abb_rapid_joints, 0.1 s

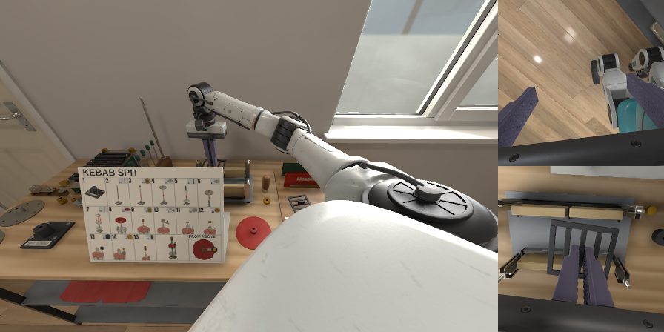R joints 77 44 -59 61 -109 104 -110, 568 -403 164, -1 0 -100, 85 53 -1, 7. L joints 12 127 26 129 -38 92 -135, 248 279 365, 0 0 -100, 0 -100 0, 128. Torso joints 339. Base. Head -52 38. Camera 124 -68 561, 49 -62 -61, -79 -61 0
T_ROB_R: MoveAbsJ [76.6,44.4,-59.2,61.4,-109.0,104.1,-109.7], vmax, fine, tool0;
T_ROB_R: g_MoveTo 7.4;
T_ROB_L: MoveAbsJ [11.9,127.5,25.9,129.1,-37.6,91.8,-135.0], vmax, fine, tool0;
T_ROB_L: g_MoveTo 128.0;
Set_torso [338.5];
Set_base [0.0,0.0,0.0];
Set_head [-52.1,37.7];

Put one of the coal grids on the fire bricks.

T_ROB_R: MoveAbsJ [77.9,40.3,-60.6,55.6,-110.3,101.9,-116.0], vmax, fine, tool0;
T_ROB_R: g_MoveTo 0.4;
T_ROB_L: MoveAbsJ [12.0,127.5,26.0,129.2,-37.5,91.8,-134.9], vmax, fine, tool0;
